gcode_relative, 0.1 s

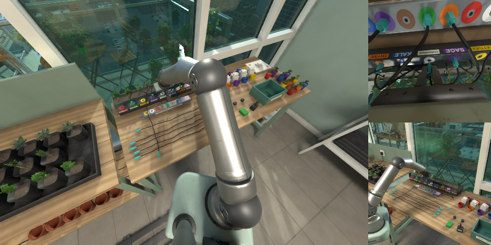R 620 445 89, 45 35 -82, -63 78 -1, 13. Base. Head 11 56. Camera 2 164 667, 55 11 -83, 20 -98 0

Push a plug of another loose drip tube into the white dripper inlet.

G91 G1 X-0.5 Y-0.1 Z-1.1 A0.0 B0.0 C0.0 S0.0
